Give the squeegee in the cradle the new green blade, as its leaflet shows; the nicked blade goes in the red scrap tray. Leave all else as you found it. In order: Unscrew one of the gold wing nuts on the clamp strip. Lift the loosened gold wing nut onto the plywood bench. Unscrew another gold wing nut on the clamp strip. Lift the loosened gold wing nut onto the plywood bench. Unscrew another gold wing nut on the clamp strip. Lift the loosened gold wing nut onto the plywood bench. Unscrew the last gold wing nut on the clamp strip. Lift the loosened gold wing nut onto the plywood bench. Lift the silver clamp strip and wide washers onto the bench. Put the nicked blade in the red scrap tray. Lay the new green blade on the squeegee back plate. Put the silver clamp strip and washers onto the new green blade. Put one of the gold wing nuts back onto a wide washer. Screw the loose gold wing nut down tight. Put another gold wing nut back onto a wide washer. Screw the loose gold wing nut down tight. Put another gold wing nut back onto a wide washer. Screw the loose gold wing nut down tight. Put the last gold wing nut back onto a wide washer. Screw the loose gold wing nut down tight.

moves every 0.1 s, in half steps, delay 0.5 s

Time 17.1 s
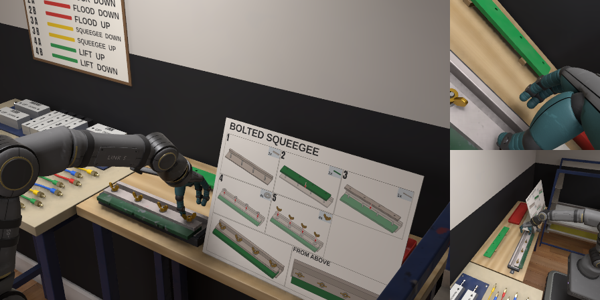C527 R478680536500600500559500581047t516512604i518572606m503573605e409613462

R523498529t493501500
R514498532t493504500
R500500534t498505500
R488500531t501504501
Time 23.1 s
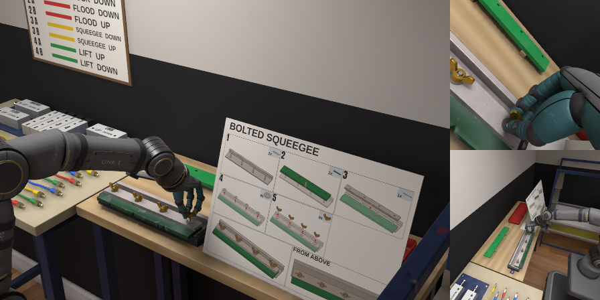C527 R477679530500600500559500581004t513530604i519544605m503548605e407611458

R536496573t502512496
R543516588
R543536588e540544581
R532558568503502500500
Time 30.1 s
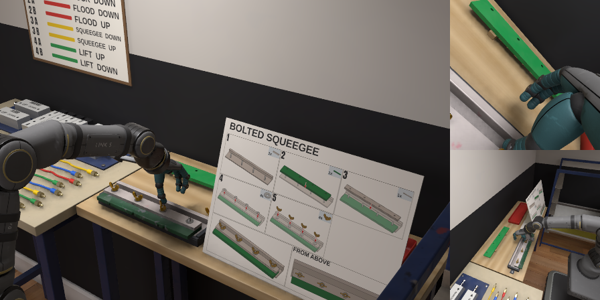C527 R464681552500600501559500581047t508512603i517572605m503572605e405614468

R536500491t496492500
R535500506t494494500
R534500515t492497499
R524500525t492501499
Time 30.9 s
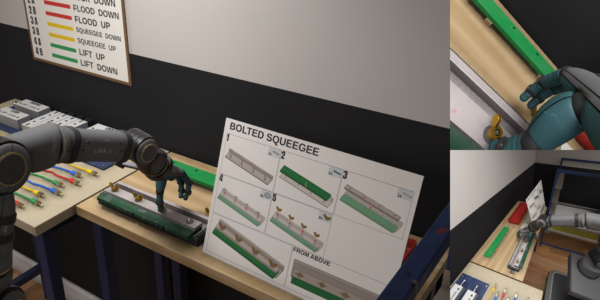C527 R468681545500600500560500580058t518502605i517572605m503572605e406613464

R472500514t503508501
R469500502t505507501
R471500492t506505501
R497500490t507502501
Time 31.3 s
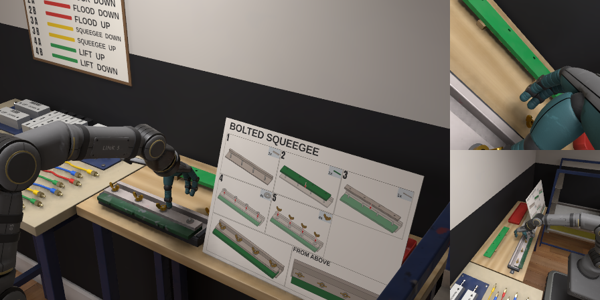C527 R470681549500600500559500580060t509500604i517572605m503572605e408615469

R525500493t507499500
R531502498t506497500
Rt501496500
Rt499497500
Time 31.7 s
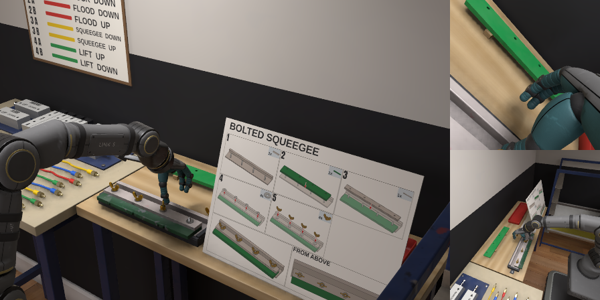C527 R466681552500600500559500581051t507508604i517572605m503572605e406615470

hold
hold
R489498502t499499500
R473498503
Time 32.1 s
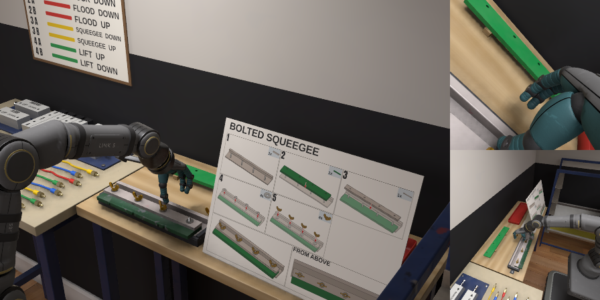C527 R468681551500600500559500581050t514510604i517572605m503572605e407615470

R466500495
R467500484
R477500474
R487500466t503495500
R506500465t502494500
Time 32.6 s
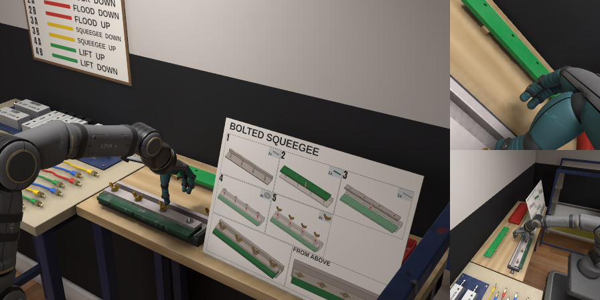C527 R468681551500600500559500580052t513507604i517572605m503572605e407615470

R518500469t500493500
R528500478t498494500
R533500489t496495500
R536500501
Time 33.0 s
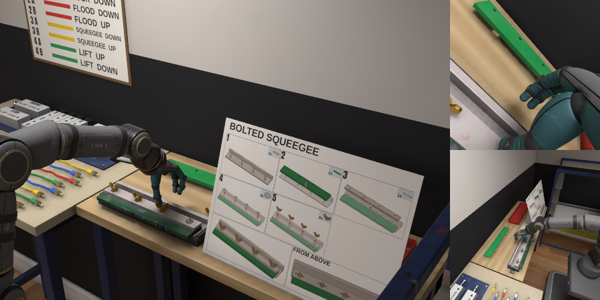C527 R462681550500600501559500581049t512511604i517572605m503572605e404613466

R534500515t495499499
R526498526t495502499
R517498532t496504500
R503498534t498506500e499512532
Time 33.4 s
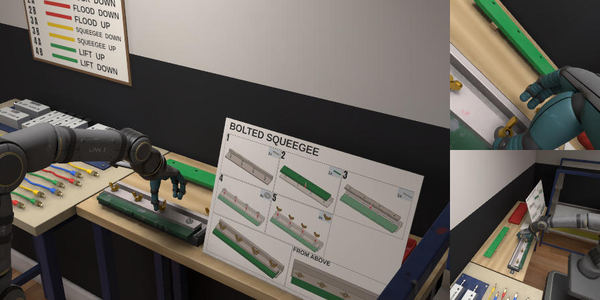C527 R464681544500600501559500580054t516506605i517572605m503572605e404612462

R494500533t499506500e494510525
R483500527t501507500
R474500518t503507500
R468500507t504506501
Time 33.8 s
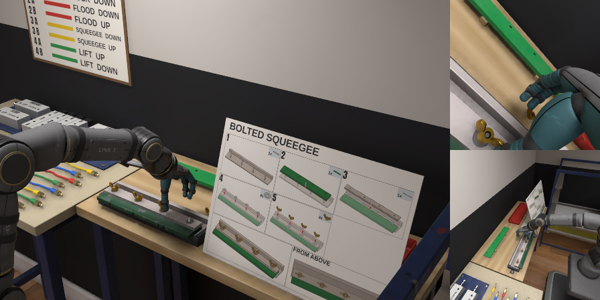C527 R470681546500600500559500580059t512500604i517572605m503572605e407613466

R466500495t505505501
R470500483t506502501
R476500472t507499501
R485500467
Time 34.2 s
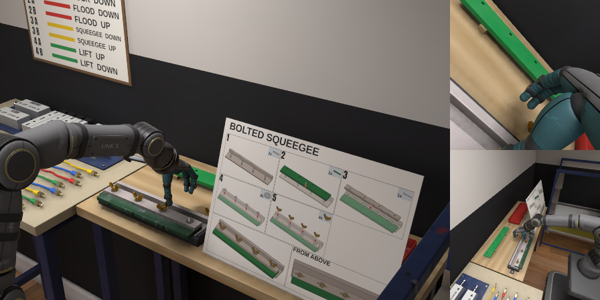C527 R469681552500600500559500581056t508504604i517572605m503572605e406615471

R497500463t505494500
R512500467t502492500
R524500473t499492500
R531500485t497493500
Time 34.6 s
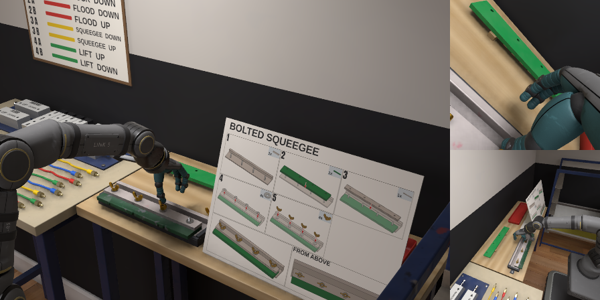C527 R464681551500600501559500581048t510512604i517572605m503572605e404614468

R535500496t495494500
R534500507t494496499
R531500518t493498499
R523500529t493501499
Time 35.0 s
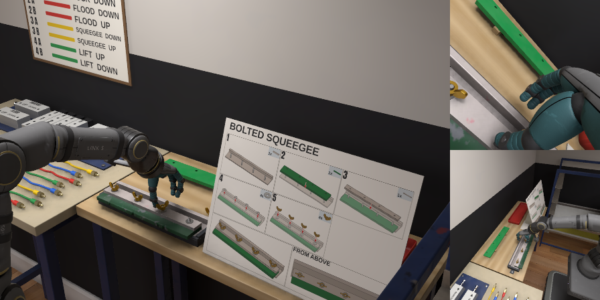C527 R462681546500600501559500581049t518511605i517572605m503572605e403612463

R513500534t493504500
R500500534t498504500
R489498529t501504501
R478498521
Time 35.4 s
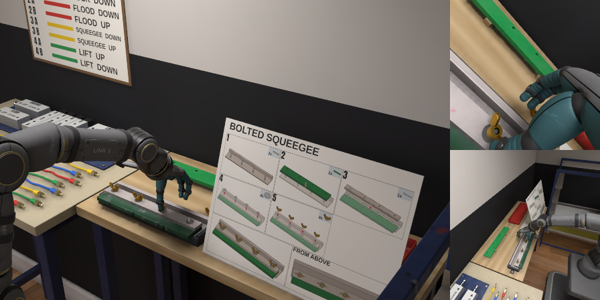C527 R468681545500600500559500580058t517501604i517572605m503572605e405613466

R470500510
R467500498t501501500
R469498488t501500500
R476498478
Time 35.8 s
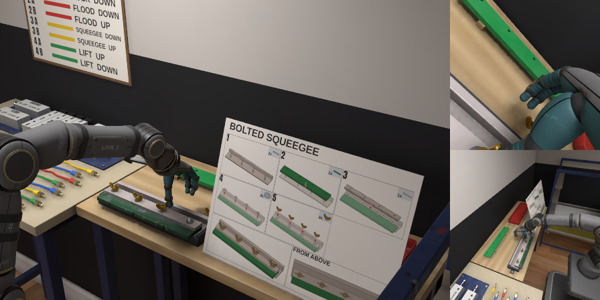C527 R470681550500600500559500580056t510504604i517572605m503572605e407615470

R484500471
R496500468
R506500467
R518498471
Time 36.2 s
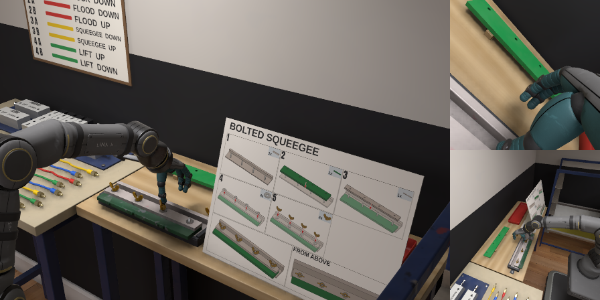C527 R465681552500600500559500580053t512506605i517572605m503572605e405615470

R527500480
R533500492
R530500502
R505500506
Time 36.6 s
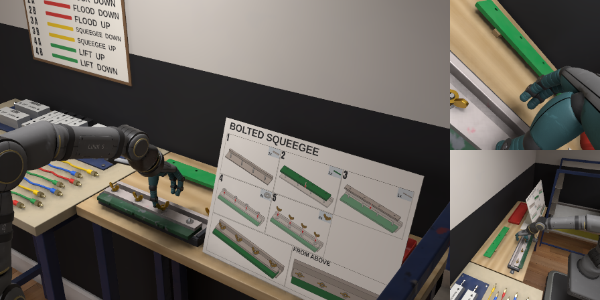C527 R462681548500600501559500580053t513506605i517572605m503572605e403612465

R481500506
R475500504
hold
hold
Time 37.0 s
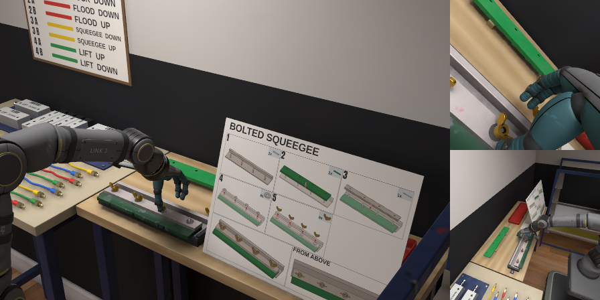C527 R466681544500600500559500580053t513506605i517572605m503572605e404612464

hold
R496500495t500502500i500497500m501497500
R491502491498498499500t500508500i500492500m501492500
R489504487t500511500i500488500m500488500
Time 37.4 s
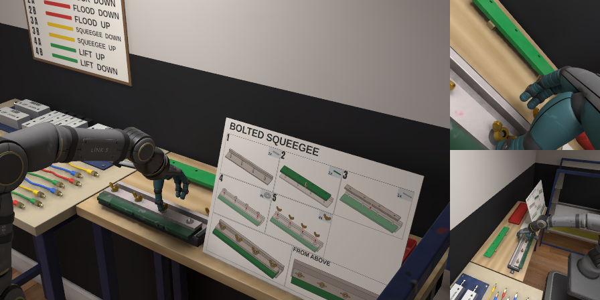C527 R465681545500600500559500581053t513506605i517572605m503572605e404612464

R489504487500496500500t500511500i500488500m500488500
R489504487t500511500i500490500m500493500
R489504487t500503500i500495500m500495500
R493504493499498502500t500504500i500497500m500497500
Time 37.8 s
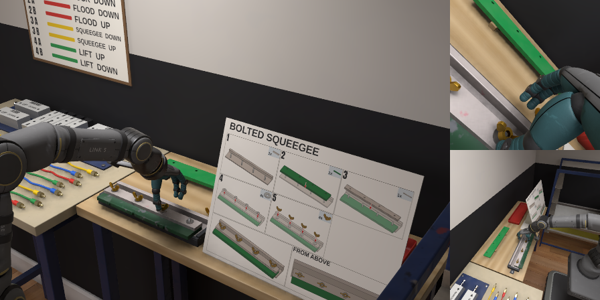C527 R463681544500600500559500581048t513509605i517569605m504569605e403612463

R498500496i500498500m500499500
Rt501507498i500495499m500498499
Rt500504500i500497500m500496500
Rt500504500i500495500m500496500
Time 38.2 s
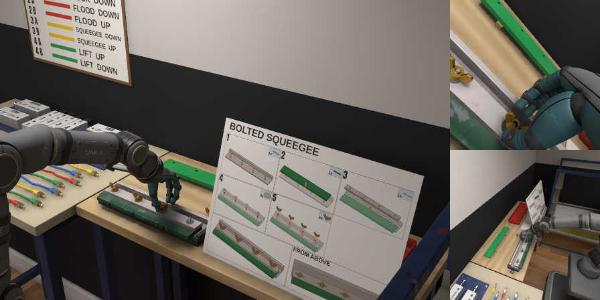C527 R461682542500600500558500582025t513520605i517557605m504558605e403611461

Rm500496500
Rt500504500i500495500m500495500
Rt500505500i500495500
Ri500495500m500496500
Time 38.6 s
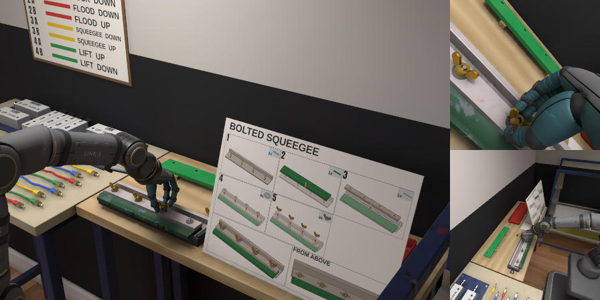C527 R461682542500600500557500582017t513524604i517553605m504555605e403611460

Rt499500500i501500500m500495500
Rt500504499i500497499m500499500
Rt501510497i500494498m500499499
Rt501512496i499492497m500499498
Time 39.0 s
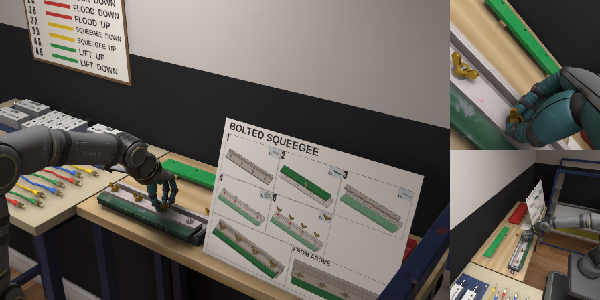C527 R461682542500600500557500582009t513528605i517549605m504550605e403611460

Rm500497498
Rm500496498
hold
Rt500511496i500492497
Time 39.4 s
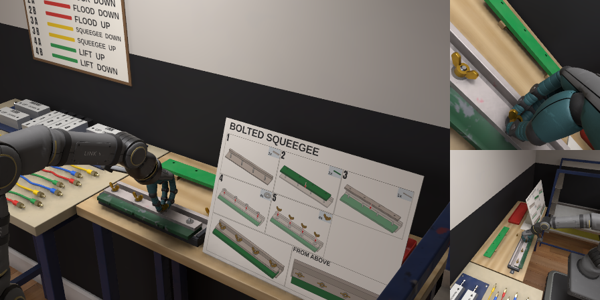C527 R461682542500600500557500582006t513529605i518547606m503548606e403611460

Rt500512496m501495498
Rt500513495i499491496
Ri499491497
hold
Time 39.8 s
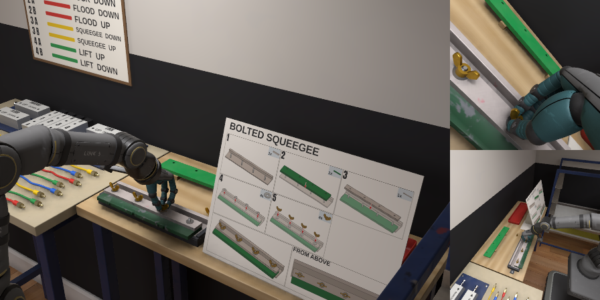C527 R460682542500600500557500582004t514530604i517546605m503548605e403611460

R501496498
R501494498
R501492498
R503488500
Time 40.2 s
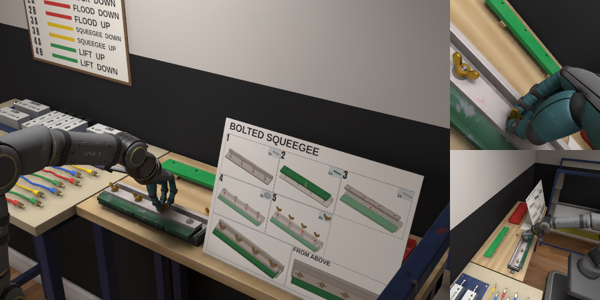C527 R460682542500600500557500582004t514530604i518545605m504548605e403611460

R502488501
R500490500
R500496500
hold
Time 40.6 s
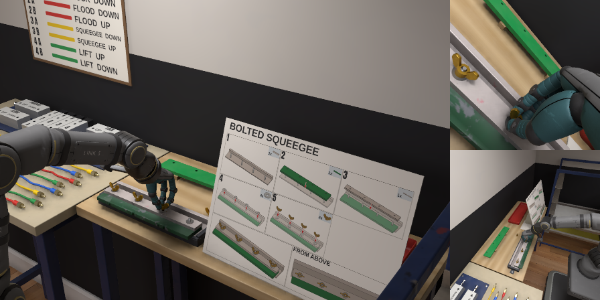C527 R460681542500600500557500582004t514531604i518545606m504548605e403611459

hold
R509492509
R516484522500502500500
R533486543
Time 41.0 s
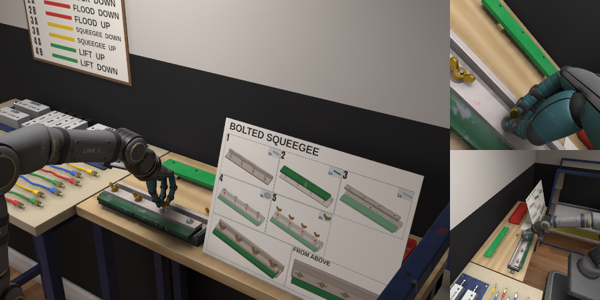C527 R461679542500600500557500582003t513531604i518545605m504548605e402611459

R547496564501504498500
R558514577
R558532577
R547556558500502500500
R529572538
